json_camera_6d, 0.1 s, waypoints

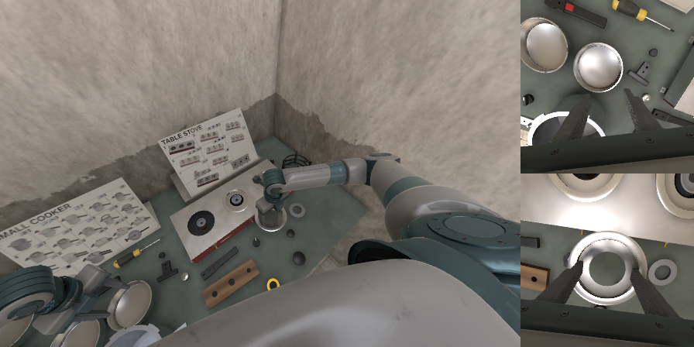R 47 187 776, 0 62 78, 78 -49 38, 90. L -445 385 531, 0 62 78, 37 -73 58, 62. Base. Camera 852, 0 -62 -78
{"right": {"position": [0.047, 0.187, 0.776], "rotation": [-0.621, -0.613, 0.489, 0.784, -0.490, 0.383], "gripper": 0.090}, "left": {"position": [-0.445, 0.385, 0.531], "rotation": [-0.930, -0.289, 0.229, 0.368, -0.729, 0.577], "gripper": 0.062}, "base": [0.000, 0.000, 0.000]}

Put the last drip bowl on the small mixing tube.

{"right": {"position": [-0.079, 0.188, 0.768], "rotation": [-0.623, -0.616, 0.482, 0.782, -0.486, 0.390], "gripper": 0.095}, "left": {"position": [-0.444, 0.385, 0.530], "rotation": [-0.926, -0.297, 0.233, 0.377, -0.726, 0.575], "gripper": 0.062}, "base": [0.000, 0.000, -0.001]}
